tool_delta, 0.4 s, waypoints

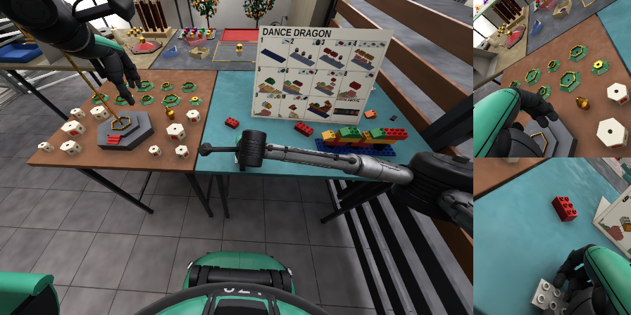R 14 444 300, 0 100 0, 0 0 100, 15, tips 17 25 107, 17 67 108, 6 44 70, -10 40 62, -21 39 56. L -264 225 365, -1 100 0, 23 0 -97, 60, tips 15 -9 125, 23 -84 126, 6 -84 125, -10 -41 66, -22 -39 60. Base. Head 3 44. Camera 1225, -1 82 57, 100 1 0

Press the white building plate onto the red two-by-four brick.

R473503448500500501485t501511496i502488495m500501496r500501497l500501498 L500500500500500500501t500499500i500500500m500500500r500500499l500500500 B500500500
